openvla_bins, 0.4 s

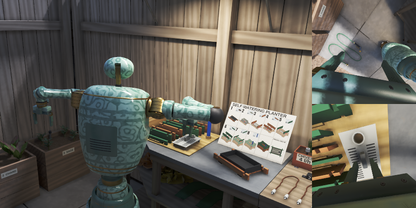R 205 196 1894, -2 96 28, 77 19 -60, 34. L -757 129 1950, -3 96 29, 96 10 -25, 110. Base. Camera 813, 3 -96 -29

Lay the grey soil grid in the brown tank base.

127 143 133 128 128 128 80 128 128 128 128 128 128 255 128 128 128
